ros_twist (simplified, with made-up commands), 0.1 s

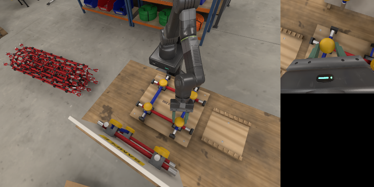R 611 351 92, 49 24 -84, 43 -90 0, 52. Base. Camera 887 381 817, -37 -37 -85, -54 83 -12

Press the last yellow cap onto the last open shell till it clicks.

twist: {linear: {x: 0.000, y: 0.000, z: 0.000}, angular: {x: 0.00, y: 0.00, z: 0.00}}
gripper: {position: 0.036}
cmd_vel: {linear: {x: 0.000, y: 0.000}, angular: {z: 0.00}}
